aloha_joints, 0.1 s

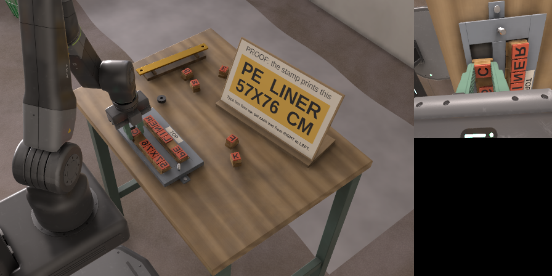R joints -37 30 128 -10 18 -43, 332 112 36, 9 0 -100, 100 -1 9, 26. Torso joints 429. Base. Camera -72 -790 1114, 39 53 -75, 81 -59 0
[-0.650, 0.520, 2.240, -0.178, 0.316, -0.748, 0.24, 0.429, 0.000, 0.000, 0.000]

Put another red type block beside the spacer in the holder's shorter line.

[-0.608, 0.547, 2.163, -0.003, 0.423, -0.954, 0.12, 0.429, 0.000, 0.000, 0.000]
